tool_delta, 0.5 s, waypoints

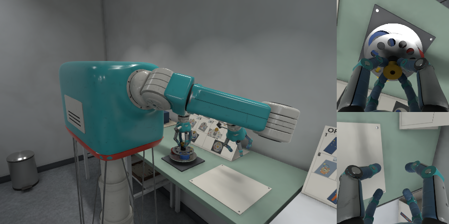R 326 395 844, 33 90 27, 94 -29 -18, 59, tips 0 -36 123, 37 0 123, 0 36 123, -36 0 123. L 81 438 988, 1 100 -1, -95 1 -32, 26, tips 0 19 123, 20 0 123, 0 -20 123, -20 0 122. Base. Camera 532, 0 26 97, 100 0 0

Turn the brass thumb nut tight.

R500500500500500500501t500500500i500500500m500500500r500500500 L500500500500500581505t500504500i504500500m500497500r496500500 B500500500
